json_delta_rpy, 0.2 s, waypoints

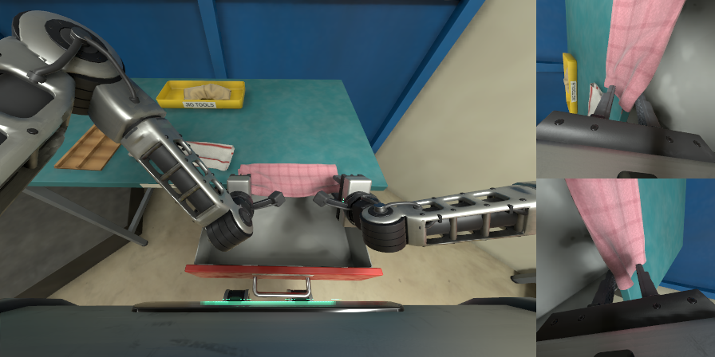R 379 -191 879, 79 -1 -62, 62 -1 79, 36. L 381 62 878, 79 0 -61, -61 1 -79, 36. Base. Head 0 55. Camera 112 0 1297, 57 0 -82, 0 -100 0

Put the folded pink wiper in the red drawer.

{"right": {"position": {"x": 2.5, "y": 0.0, "z": 0.6}, "rotation": {"roll": 0.0, "pitch": 3.5, "yaw": 0.0}, "grip": 0.36}, "left": {"position": {"x": 2.5, "y": 0.0, "z": 0.6}, "rotation": {"roll": 0.0, "pitch": 4.0, "yaw": 0.0}, "grip": 0.36}, "base": {"forward": -0.1, "left": 0.0, "turn_left": 0.0}}
